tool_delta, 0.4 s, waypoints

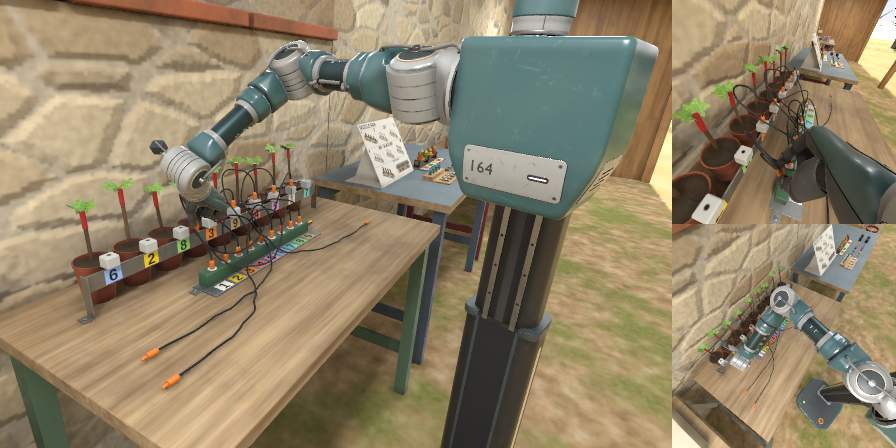R -320 371 915, -42 87 24, 50 0 86, 0, tips 7 40 123, 20 57 126, 7 45 63, -10 43 56, -22 42 51. Base. Camera 558, 2 37 93, 100 -6 0

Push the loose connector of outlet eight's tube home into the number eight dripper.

R545543533528516456500t509515494i499480492m500500500r499499500l500500500 B500500500
